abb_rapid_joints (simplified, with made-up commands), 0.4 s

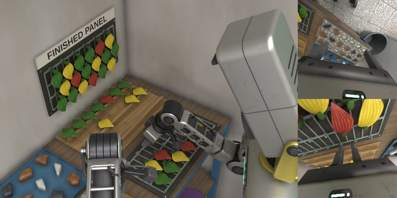R joints 4 10 6 125 3 -105 20, 408 -304 53, 40 -14 -91, 39 92 3, 24. L joints 109 37 -85 108 109 -101 73, 385 123 300, 0 0 -100, 0 100 0, 110. Torso joints 472. Base. Camera 197 544 1042, 18 -72 -67, -97 -23 -1
T_ROB_R: MoveAbsJ [3.6,10.1,5.7,124.7,3.4,-104.8,20.4], v10, fine, tool0;
T_ROB_R: g_MoveTo 23.9;
T_ROB_L: MoveAbsJ [108.6,37.4,-85.0,108.1,109.4,-100.6,73.2], v10, fine, tool0;
T_ROB_L: g_MoveTo 110.0;
Set_torso [472.3];
Set_base [0.0,0.0,0.0];

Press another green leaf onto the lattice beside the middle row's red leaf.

T_ROB_R: MoveAbsJ [15.4,14.7,8.3,108.0,6.5,-96.1,15.9], v300, fine, tool0;
Set_base [0.1,0.0,0.0];
